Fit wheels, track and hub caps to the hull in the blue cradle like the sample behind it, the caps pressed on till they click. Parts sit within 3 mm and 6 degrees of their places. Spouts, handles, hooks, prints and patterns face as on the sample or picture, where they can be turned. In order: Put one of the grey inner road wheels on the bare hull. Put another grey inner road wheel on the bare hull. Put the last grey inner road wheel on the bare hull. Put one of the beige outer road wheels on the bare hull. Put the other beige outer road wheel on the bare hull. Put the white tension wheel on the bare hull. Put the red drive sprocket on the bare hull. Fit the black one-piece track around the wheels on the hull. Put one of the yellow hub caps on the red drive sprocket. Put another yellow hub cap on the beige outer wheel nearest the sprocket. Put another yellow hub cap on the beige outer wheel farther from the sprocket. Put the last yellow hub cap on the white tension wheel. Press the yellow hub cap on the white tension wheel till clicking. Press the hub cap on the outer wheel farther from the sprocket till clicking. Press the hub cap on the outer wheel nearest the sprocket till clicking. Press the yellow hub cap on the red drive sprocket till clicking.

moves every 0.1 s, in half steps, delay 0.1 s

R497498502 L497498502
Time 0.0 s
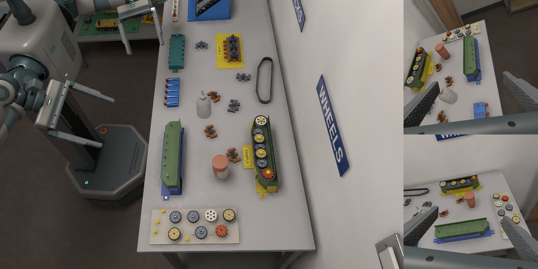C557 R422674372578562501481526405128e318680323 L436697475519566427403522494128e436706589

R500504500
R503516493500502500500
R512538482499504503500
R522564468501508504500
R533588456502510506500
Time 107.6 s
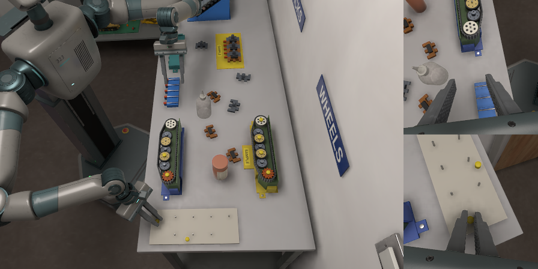C557 R445771327538590479452500413014e337700321 L459737466500591458400500500060e476712569

R501426535500494500500
R504414562500490500500
R506412583501488502500e528464503
R508418602501484502500e537462505
R508426613501484502500e545462506
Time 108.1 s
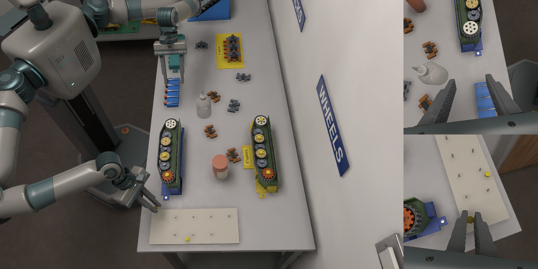C557 R447754339540590481457500410014e341693321 L459736466500591458400500500060e476712570

R507442620500484500500
R508454626500484500500
R508470631500484500500
R510482634500484500500
R510494636502484499500e583496527
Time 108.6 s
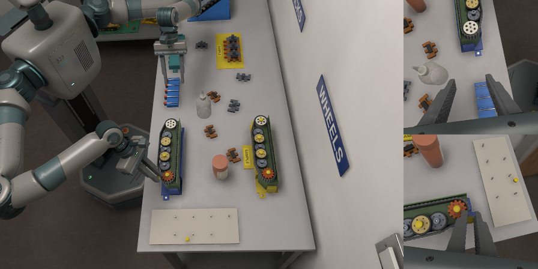C557 R448745362541590485467500406014e350689323 L459737467500591458400500500060e476712569

R510498636503484501500e588498532
R510502634503484501500e590496538
R507504634500486500500
R508504626500486500500
R507508614500488500500
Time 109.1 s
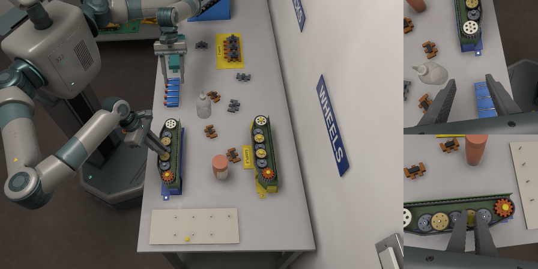C557 R451745390542590490477500403014e367688329 L459737467500591458400500500060e476712570

R504514584500490500500
R501520555502494499500
R498520525
R498516510
R498514501
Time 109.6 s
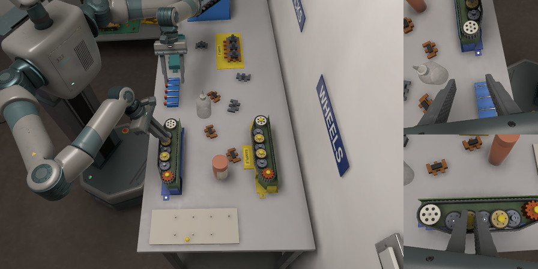C557 R452749404543590493482500402014e379691336 L459737467500591458400500500060e476712570

R498514501
hold
hold
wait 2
R497500499
R497502499
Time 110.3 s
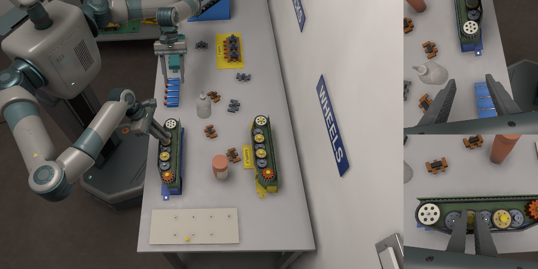C557 R452751404543590493482501402014e379693336 L459737467500591458400500500060e476712570

hold
R497502499500500500511
hold
hold
R498498501
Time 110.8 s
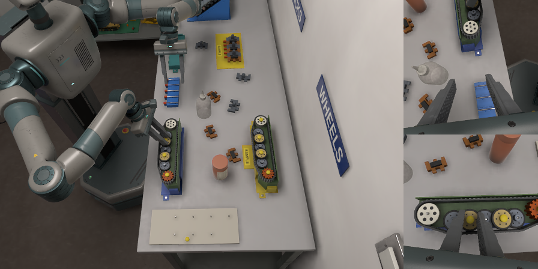C557 R452752404543590493482501402025e379693336 L459737467500591458400500500060e476712570

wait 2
R498488501
R498478496500498500500e497484497
R503464474500494500500e481472487
R510460447499490498500
R519468412499486498500
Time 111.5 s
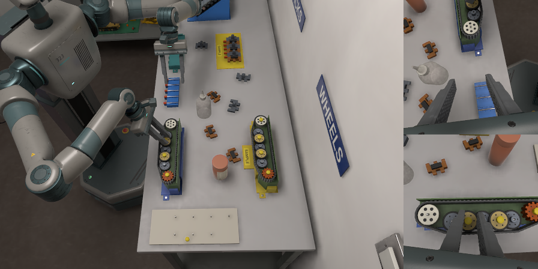C557 R453748402543590493484500401025e379691335 L459737467500591458400500500060e476712570

R524478385499482498500
R528488370501478497500
R530494365501476497500
R530494365501476497500
R530496365499476498500e441502477
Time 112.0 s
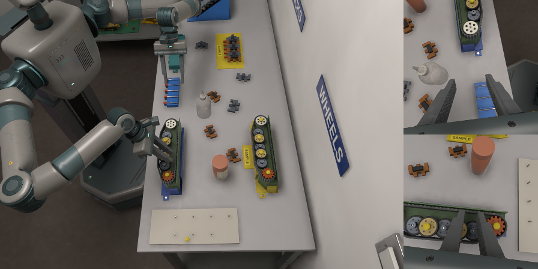C557 R458745378544590500498501400025e363690327 L459737467500591458400500500060e476712570

R530500365499478498500
R530506365498478496500
R531516367498476496500
R530526369498476496500
R529538372498476496500
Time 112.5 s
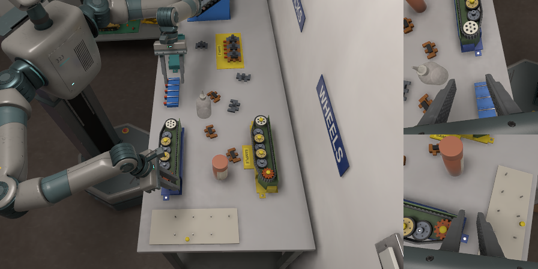C557 R465746351545589508515501401025e353691324 L459737467500591458400500500060e476712570

R528544375498476496500
R527552377498476496500
R526558380499478498500
R526562389499478498500
R523560401499480498500
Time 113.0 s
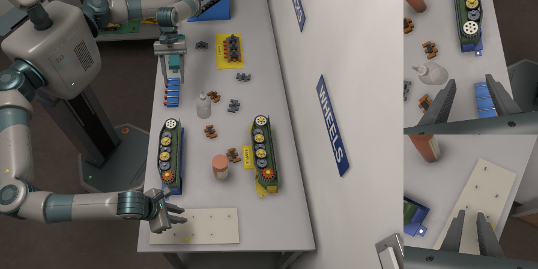C557 R472758322544588516533501405025e358699326 L459737466500591458400500500060e476712570

R515554432
R507544459497492497500
R503528483
R500512496
hold
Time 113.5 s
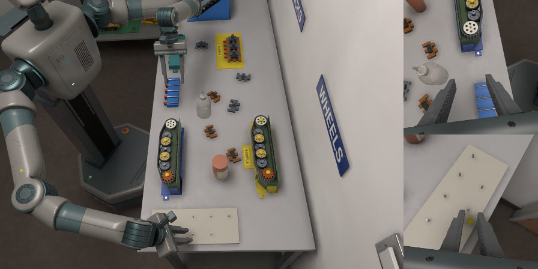C557 R474767313544588519539500408025e364703329 L459737466500591458400500500060e476712570

hold
hold
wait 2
R498510501
R498520501501500502500
R498528501
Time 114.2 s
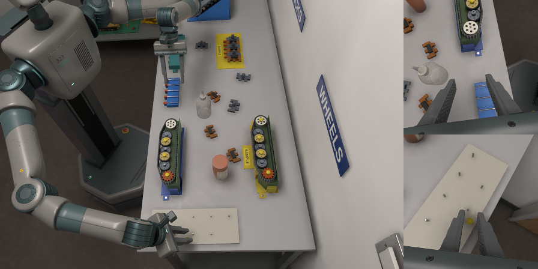C557 R474768313543588518539500408025e364704329 L459737467500591458400500500060e476712570

R498528501
R498522501
R498514501
hold
hold
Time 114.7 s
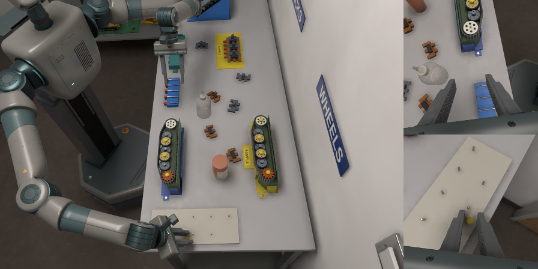C557 R474773312543588519539501408025e365706330 L459737466500591458400500500060e476712570

hold
R499498503500502500475
hold
hold
hold
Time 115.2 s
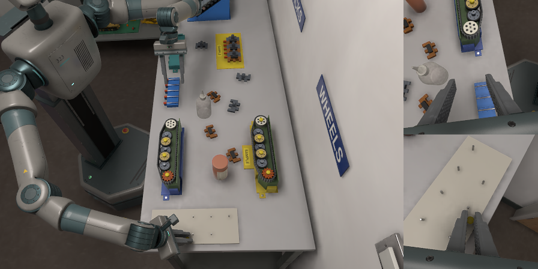C557 R474773312543588518538501408014e365706330 L459737466500591458400500500060e476712570

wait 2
R496492502
R496484502
R496470502
R498458505
R496444524
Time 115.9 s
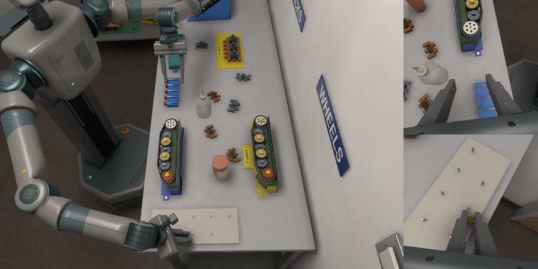C557 R474771313543588518538501408014e364706329 L459737466500591458400500500060e476712570

R491434546
R486434579
R482436603e468464484
R480440618e467470487
R478442625502502499500e477468489
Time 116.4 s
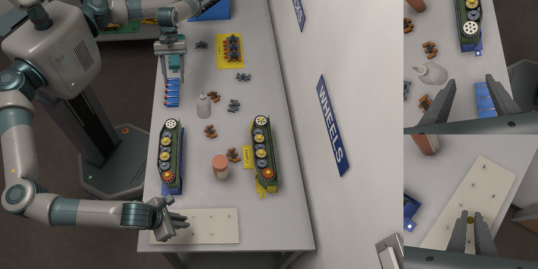C557 R472757328543589517538500407014e357698326 L459737466500591458400500500060e476712570

R478446627
R478448627
R478454629
R477460632501500502500
R476468634501502502500
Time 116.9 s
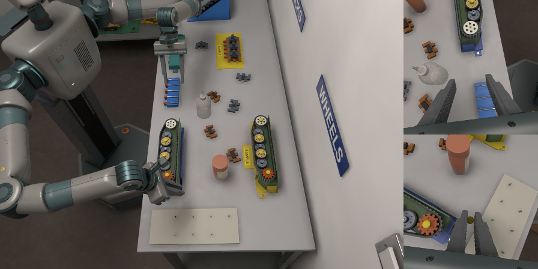C557 R468747353544588517536500407014e355693324 L459737467500591458400500500060e476712569

R477476636
R477484636
R476492634
R476498634502502499500
R477500636e555496523
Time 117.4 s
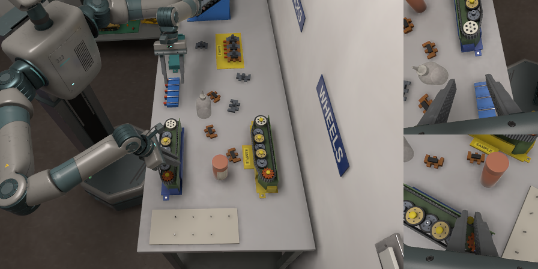C557 R463744381544588516535500406014e361691326 L459737467500591458400500500060e476712569

R475502637e561492527
R475500637e570492532
R475502637500500500500
R476500634500502500500
R478504627
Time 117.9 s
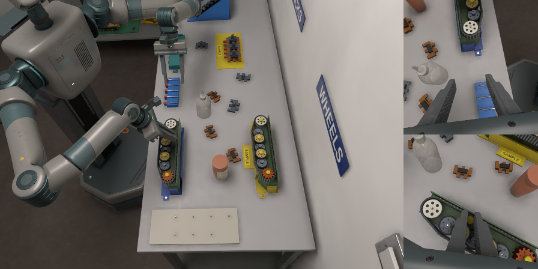C557 R459745406544588516534500406014e371690331 L459737467500591458400500500060e476712569

R479506616
R484514585
R488520554
R492520526
R495516509
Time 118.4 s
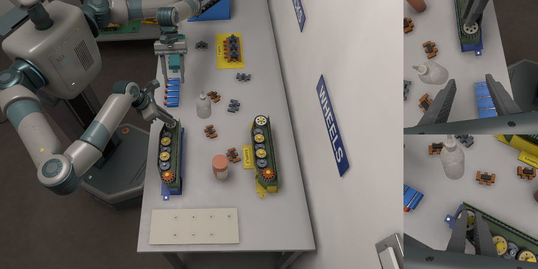C557 R456748426544588516533500406014e386692341 L459737467500591458400500500060e476712569

R496514502
R497514499
hold
hold
hold
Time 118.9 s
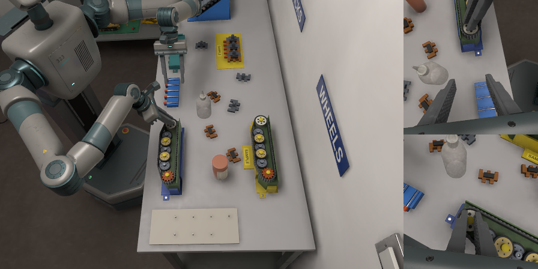C557 R456751426544588516534500406014e386694341 L459737467500591458400500500060e476712569

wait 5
R497500499
R497502499
R497504499
R497504499500500500512
hold
hold
hold
